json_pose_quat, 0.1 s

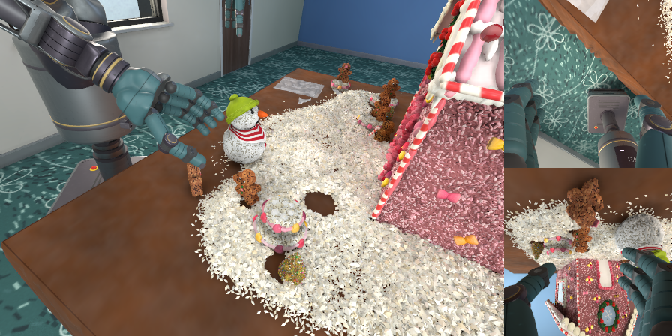R 517 -623 953, 76 -13 -63, 21 98 6, 144, tips 0 -88 232, 37 85 235, 0 85 235, -37 85 235. L 715 266 1084, -1 0 -100, 0 -100 0, 202, tips 0 120 232, 37 -117 234, 0 -117 234, -37 -117 234. Camera 529 -1196 1307, 17 76 -62, 98 -17 6
{"right": {"position": [0.517, -0.623, 0.953], "rotation": [0.427, 0.109, 0.897, -0.019], "gripper": 0.144, "thumb": [0.000, -0.088, 0.232], "index": [0.037, 0.085, 0.235], "middle": [0.000, 0.085, 0.235], "ring": [-0.037, 0.085, 0.235]}, "left": {"position": [0.715, 0.266, 1.084], "rotation": [0.000, -1.000, 0.000, 0.003], "gripper": 0.202, "thumb": [0.000, 0.120, 0.232], "index": [0.037, -0.117, 0.234], "middle": [0.000, -0.117, 0.234], "ring": [-0.037, -0.117, 0.234]}}

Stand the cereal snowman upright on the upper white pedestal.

{"right": {"position": [0.503, -0.583, 0.946], "rotation": [0.491, 0.087, 0.867, -0.015], "gripper": 0.145, "thumb": [0.000, -0.087, 0.232], "index": [0.037, 0.085, 0.234]}, "left": {"rotation": [0.000, -1.000, -0.001, 0.001]}}
